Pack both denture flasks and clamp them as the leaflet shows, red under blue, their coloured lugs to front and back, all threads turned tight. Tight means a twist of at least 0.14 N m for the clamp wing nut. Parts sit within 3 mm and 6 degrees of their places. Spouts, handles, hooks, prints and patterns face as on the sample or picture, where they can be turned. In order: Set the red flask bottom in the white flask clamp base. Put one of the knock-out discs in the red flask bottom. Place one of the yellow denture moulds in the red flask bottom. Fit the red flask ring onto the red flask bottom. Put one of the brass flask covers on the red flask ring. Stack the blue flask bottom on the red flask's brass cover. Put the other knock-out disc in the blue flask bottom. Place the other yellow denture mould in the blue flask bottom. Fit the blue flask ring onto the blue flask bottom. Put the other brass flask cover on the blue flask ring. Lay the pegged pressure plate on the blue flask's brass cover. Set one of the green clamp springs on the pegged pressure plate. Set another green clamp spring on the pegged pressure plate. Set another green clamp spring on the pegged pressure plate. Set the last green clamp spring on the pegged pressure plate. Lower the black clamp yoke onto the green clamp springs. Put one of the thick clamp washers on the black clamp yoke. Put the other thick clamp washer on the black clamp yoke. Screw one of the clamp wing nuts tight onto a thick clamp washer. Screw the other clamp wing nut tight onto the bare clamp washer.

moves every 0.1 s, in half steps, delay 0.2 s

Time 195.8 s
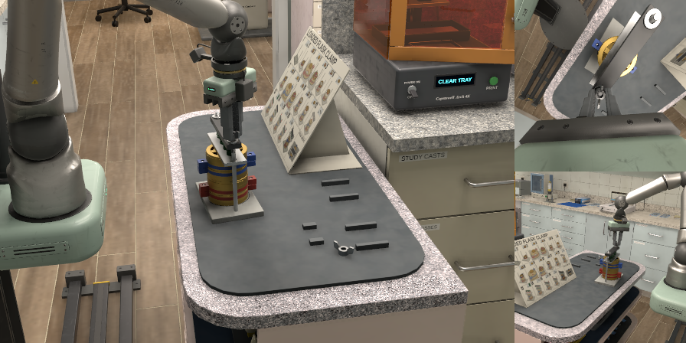C526 R484635573500600501574499567018e412537535

R500500498498608500500
R500500498500606500500
R500500498500606500500
R500500498498606500500
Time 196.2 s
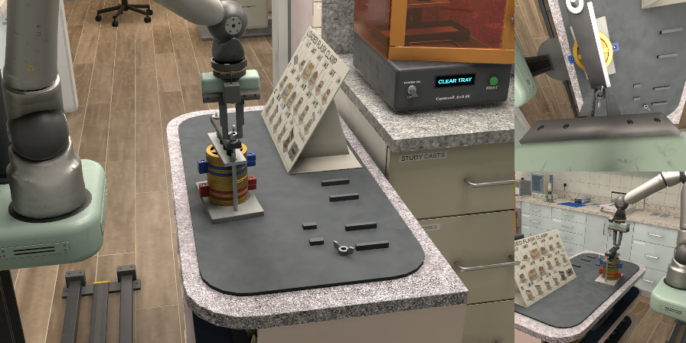C526 R484636573500600501600500491018e409533549

R500500498500606502500
R500500498500606500500
R500500498500606500500
R500500498500606502500
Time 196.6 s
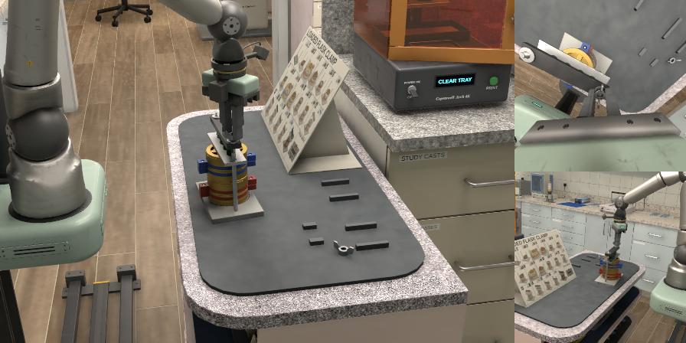C526 R484636573501600500562500422018e408532555

R500500498500606500500
R500500498500606500500
R500500498500606500500
R500500498500606500500
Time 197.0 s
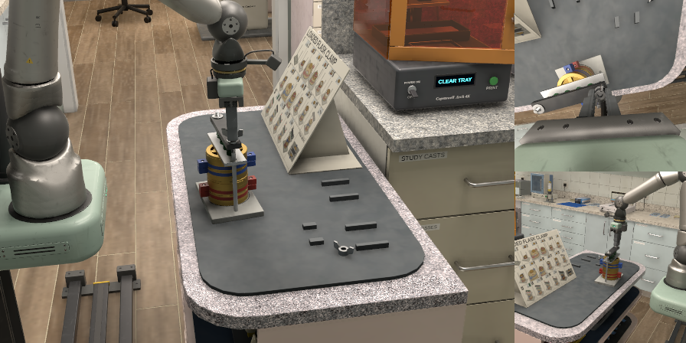C526 R484636573500600500486500401018e407531557

R500500498500606500500e502502496
R500500498500606500500
R500500498500606500500
R500500498500606500500
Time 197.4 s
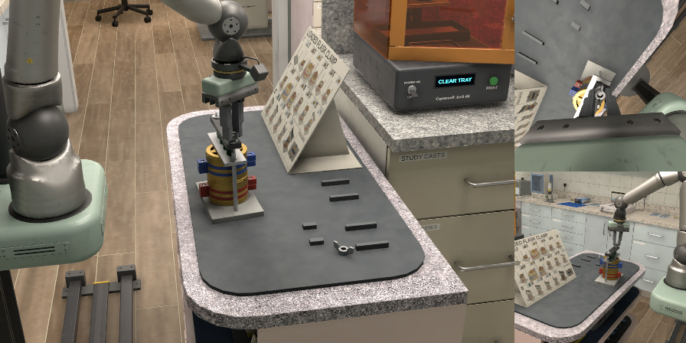C526 R484636573500600500418500443018e408532558

R500500498500606500500
R500500498500606500500
R500500498500606500500
R500500498500606500500
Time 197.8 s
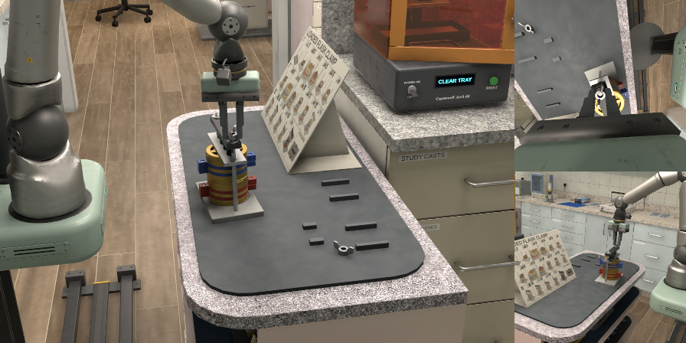C526 R484636573500600500402500520018e407531559

R500500498500602500500
R500500498500576500500
R500500498500546500540
R500500498500522500500
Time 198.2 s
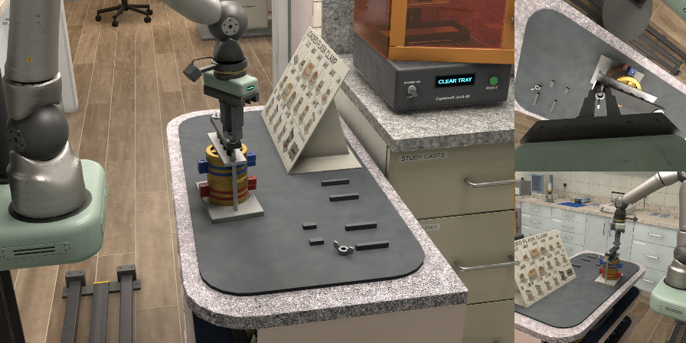C526 R484636573500600500439500580017e407531560

R500500498500508500500
hold
hold
hold
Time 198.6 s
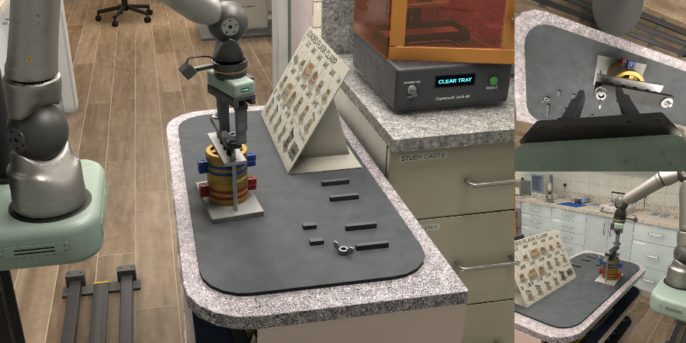C526 R484636573500600500448500586058e407531560

R500500502500452500500
R500500502500406500500
R500500500500392500500
R500500498500392500500e502500490
R500500498500392500500
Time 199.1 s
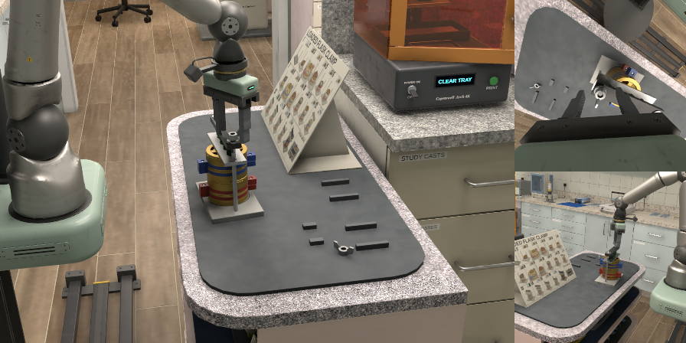C526 R484636573500600500416500554058e407531560

R500500498500392500500
R500500502500392500500
R500500502500392500500
R500500500500390500500
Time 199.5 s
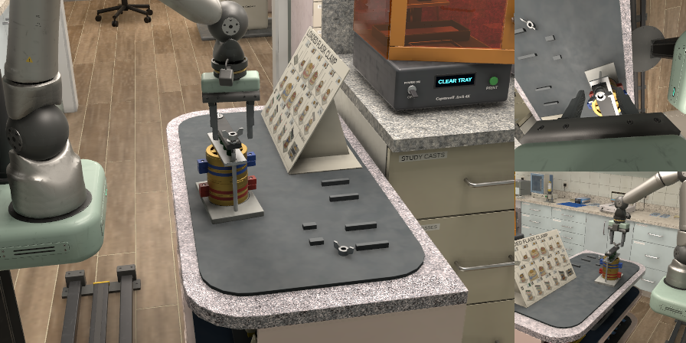C526 R484636573500600500403500474058e407531558

R500500500500390500500
R500500500500392500500e503502486
R500500500500392500500
R500500498498392500500
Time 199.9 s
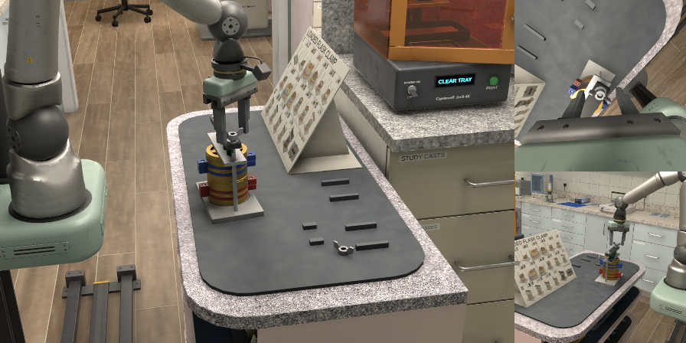C526 R484636573500600500454500411058e408531557

R500500500498392500500
R500500500500390500500
R500500500500390500500
R500500500500392500500e505504480
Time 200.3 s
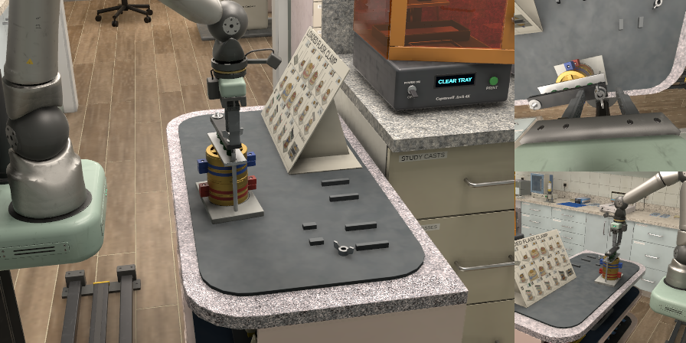C526 R484636573500600500535500406058e408532555

R500500500500392500500
R500500498500392500500
R500500502500392500500e507506468
R500500500500392500500
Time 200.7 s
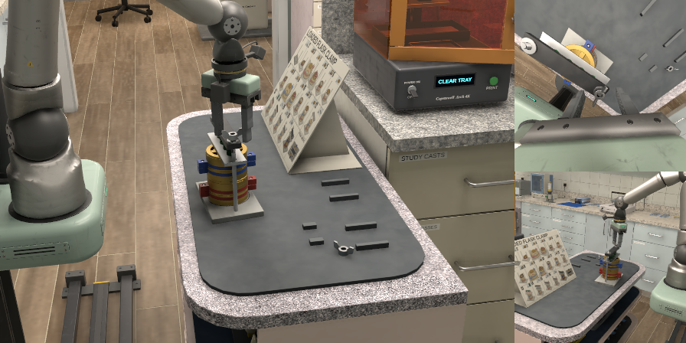C526 R484636573500600500593500463058e408532551

R500500498500392500500e510512448
R500500502500392500500
R500500500500392500500
R500500500500392500500
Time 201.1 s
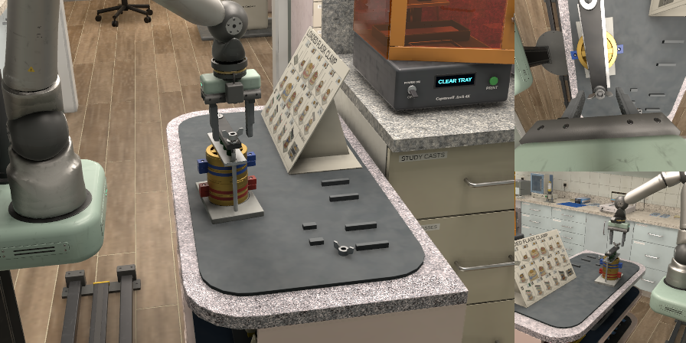C526 R484636573500600500590500544058e411535540

R500500500500392500500
R500502500500392500500
R500502500500392500472
R500500500500392500500
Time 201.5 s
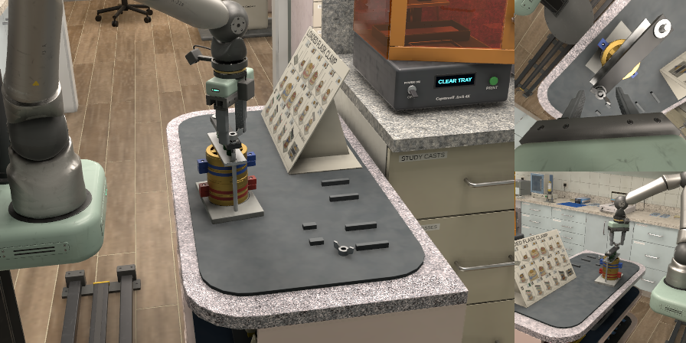C526 R484636573500600500527500596058e417543523

R500500500500400500500
R500500500500438500500
hold
R498500500500498500500
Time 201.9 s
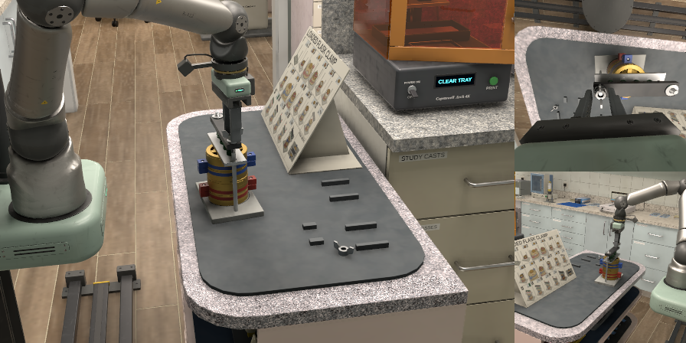C526 R484636573500600500453500589030e423552511

R500500500500500500480
R500500500
hold
hold
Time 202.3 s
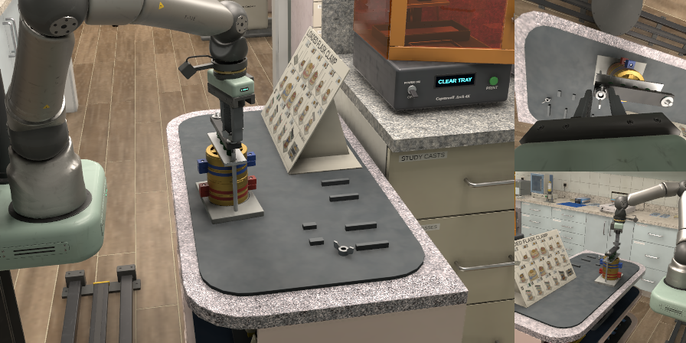C526 R484636573500600500450500586018e423553511

hold
hold
R500500498500546500500
R500500498500592500500
R500502498500606500500
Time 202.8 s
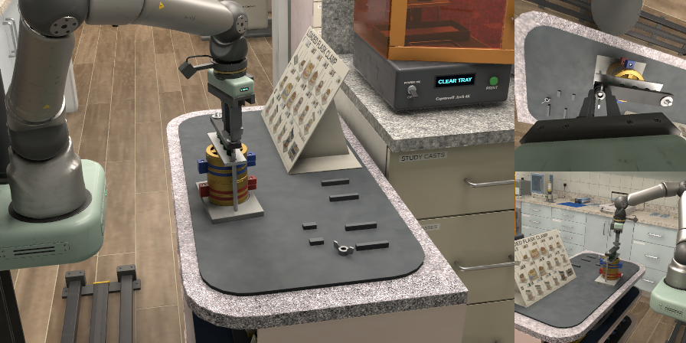C526 R484636573500600500462500593018e422551513

R500502498500606500500
R500502498500608500500e469454579
R500502498500610500500
R500502498500608500500
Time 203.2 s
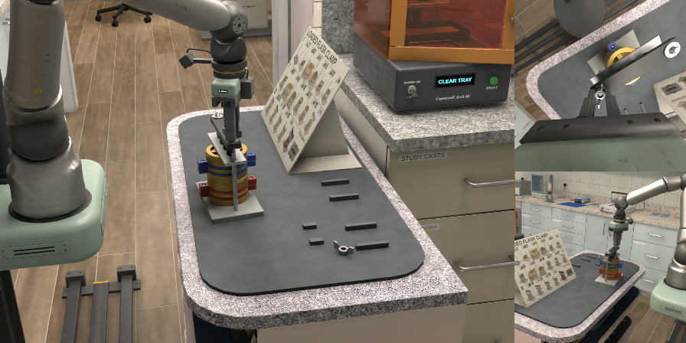C526 R484636573500600500541500591018e415540528

R500502498500608500500
R500502498498608500500
R500502498498608500500
R500502498500608500500
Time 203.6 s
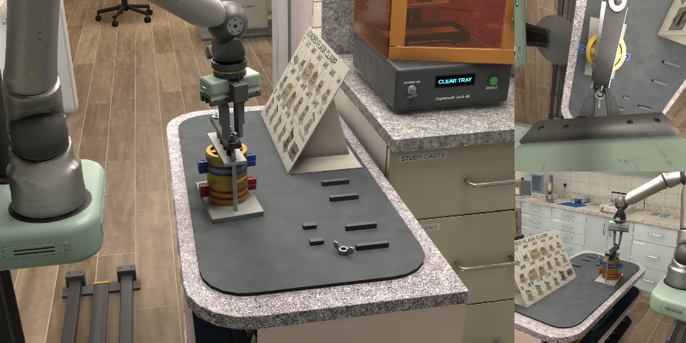C526 R484636573500600500595500532018e410534544

R500502498500606500500
R500500498500606500500
R500500498500608500500
R500500498500608500500
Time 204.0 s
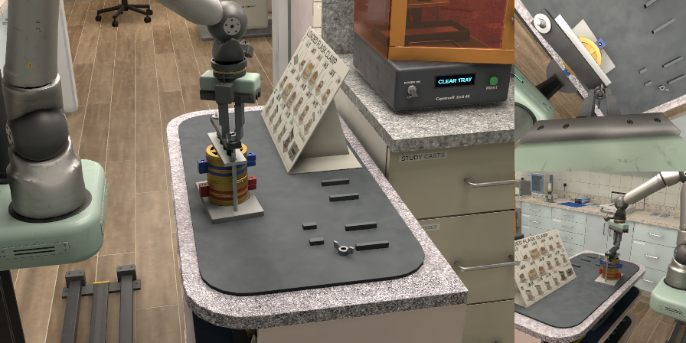C526 R484636573500600500588500453018e408532553

R500500498500606502500
R500500498500606502500
R500500498500606500500
R500500498500608500500
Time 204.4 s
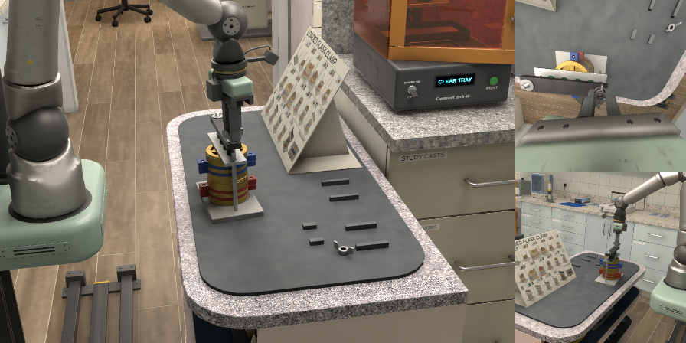C526 R484636573500600500526500403018e408532556

R500500498500608500500
R500500498500606500500e502500498
R500500498500606500500
R500500498500606500500
